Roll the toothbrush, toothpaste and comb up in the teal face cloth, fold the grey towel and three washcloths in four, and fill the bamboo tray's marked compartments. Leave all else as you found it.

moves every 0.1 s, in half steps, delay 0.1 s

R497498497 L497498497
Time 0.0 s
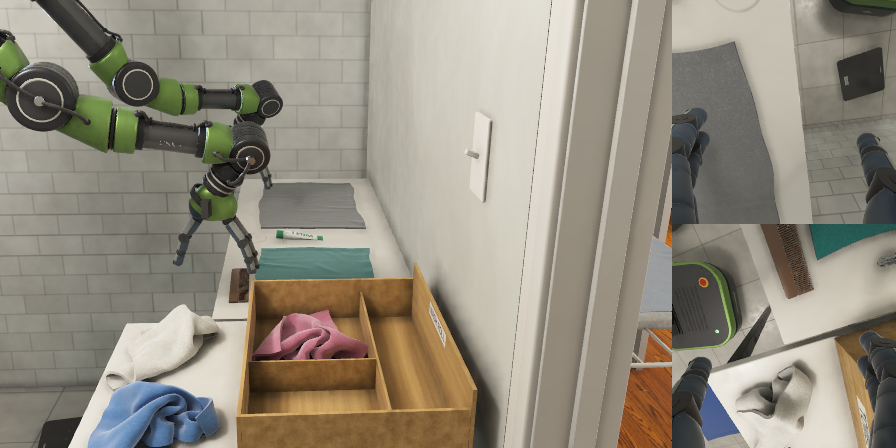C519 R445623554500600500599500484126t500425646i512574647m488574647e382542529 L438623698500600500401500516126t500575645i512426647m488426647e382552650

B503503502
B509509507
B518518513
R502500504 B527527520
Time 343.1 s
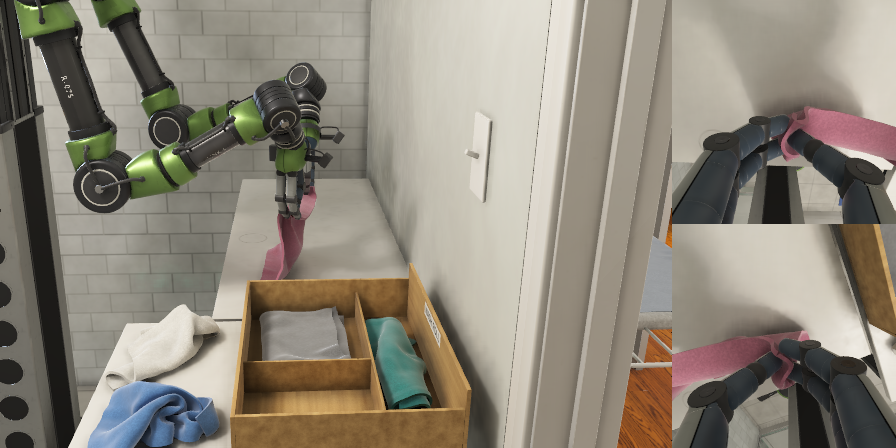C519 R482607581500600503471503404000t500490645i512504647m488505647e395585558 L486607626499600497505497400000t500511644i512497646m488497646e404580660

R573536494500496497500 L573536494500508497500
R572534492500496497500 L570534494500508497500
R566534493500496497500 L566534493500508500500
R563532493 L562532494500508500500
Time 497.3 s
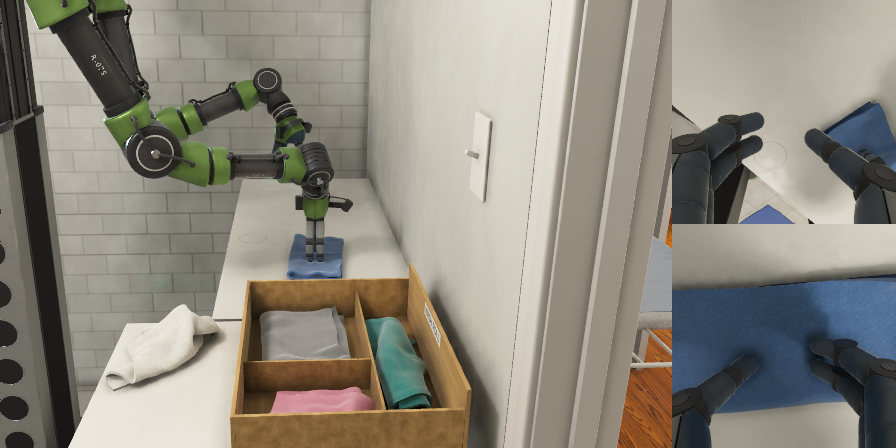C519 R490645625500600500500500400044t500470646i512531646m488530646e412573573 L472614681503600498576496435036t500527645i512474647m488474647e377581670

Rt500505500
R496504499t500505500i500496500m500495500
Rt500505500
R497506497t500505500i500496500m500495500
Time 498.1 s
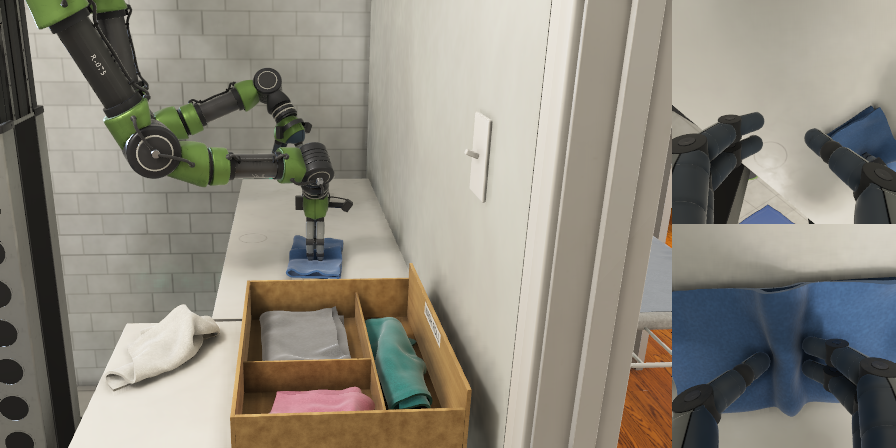C519 R490645625501600500500500400027t500479646i512524647m488523646e412573573 L472614681503600498576496435036t500527645i512474647m488474647e377581669

Rt500505500i500495500m500496500
R496504499t500505500i500495500m500496500
Rt500505500i500495500m500496500
R496506499t500506500i500495500m500496500
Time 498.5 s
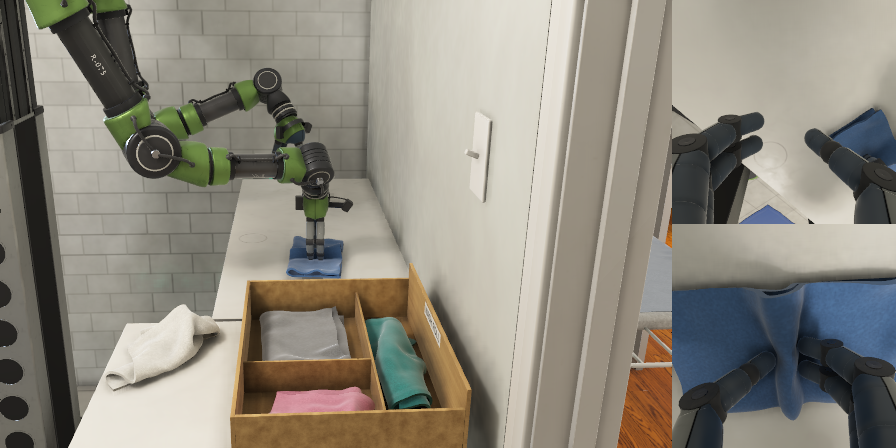C519 R490645625501600500500500400018t500484646i512520647m488519646e412573573 L472614681503600498576496435036t500527645i512474647m488474647e377581670

Rt500506500i500495500m500496500
Rt500506499i500495500m500496500
Rt500501499i500495500m500496500
Ri500494500m500495500
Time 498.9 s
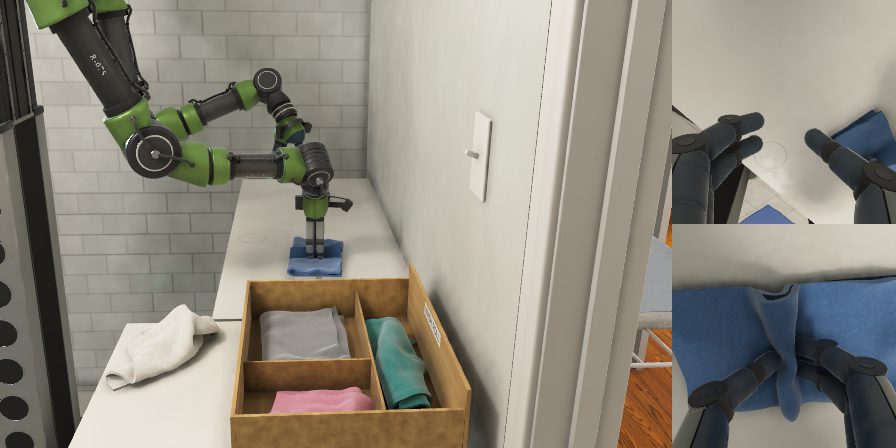C519 R490645625501600500500500400010t500489646i512516647m488515647e412573573 L472614681503600498576496435036t500527645i512474647m488474647e377581670

Ri500494500m500495500
Ri500494500m500495500
Rt500501500i500499499m500495500
R497504500t500501500m500494500
Rm500494500
R497506500t500512495i500489497m500491496
Rt500523488i500480492m500482491
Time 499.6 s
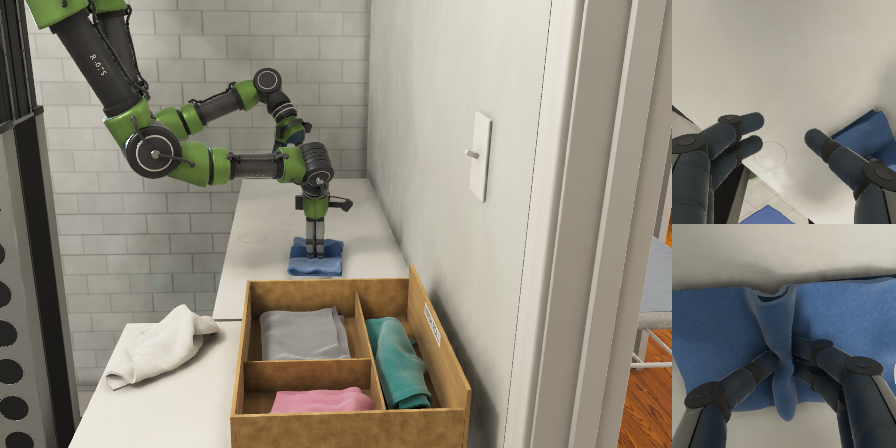C519 R490645625500600500500500400008t500487646i512513647m488511648e412573573 L472614681503600498576496435036t500527645i512474647m488474647e377581669

Rt500531480i500474487m500475486
R496504499m500476487
Rt500528482m500477488
hold
R496504499
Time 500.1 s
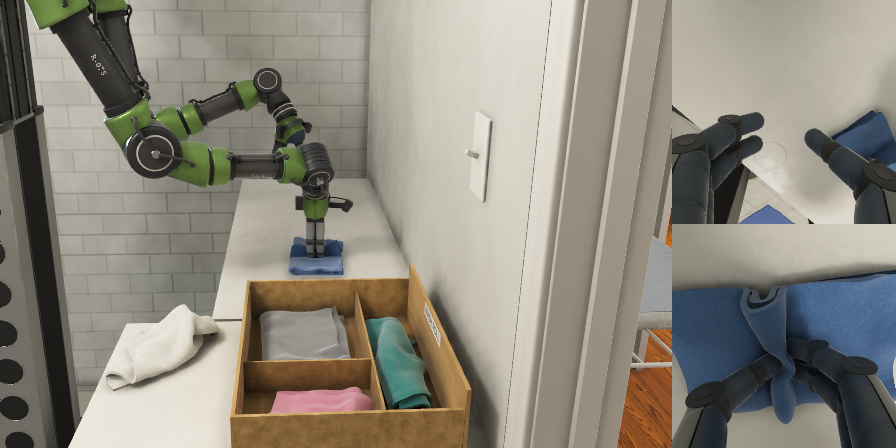C519 R490645625501600500500500400001t500490644i512509645m488509646e412573573 L472614681503600498576496435036t500527645i512474647m488474647e377581669

R496506499
hold
hold
hold
hold
hold
hold
Ri500478489
R497506497
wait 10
R496490499
R496476499499498501500
R496458496
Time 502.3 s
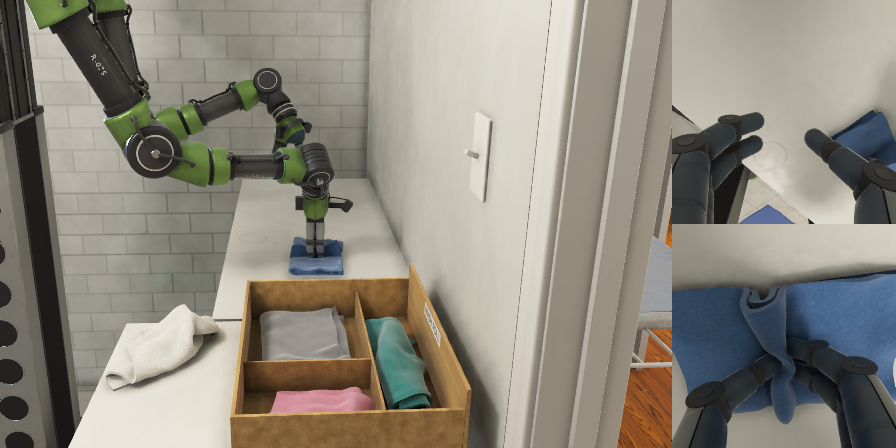C519 R490645625500600500500500400001t500490644i512509645m488509646e412573573 L472614681503600498576496435036t500527645i512474647m488474647e377581670

R497444497
R496434496
R496428496
R495426493500502500500
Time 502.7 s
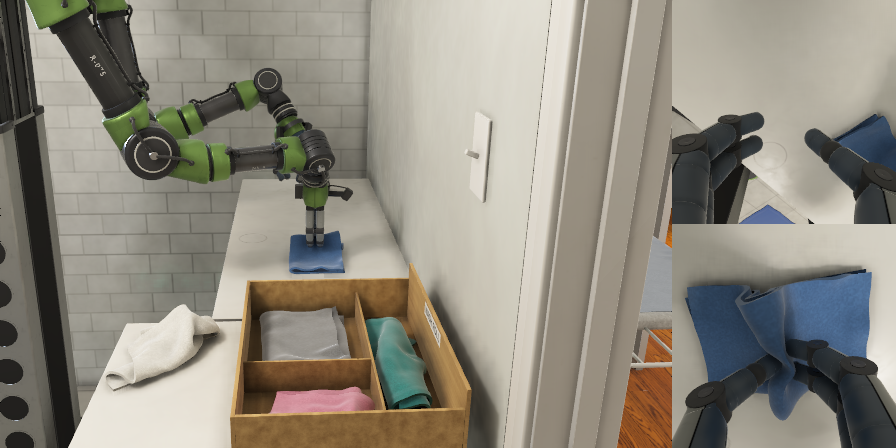C519 R490637625500600500501500400001t500491644i512509645m488509646e411574572 L473614681503600498576496435036t500527645i512474647m488474647e377581669

R497424492500504500500
R497426492499504501500
R495426490499506501500
R495430490500506500500
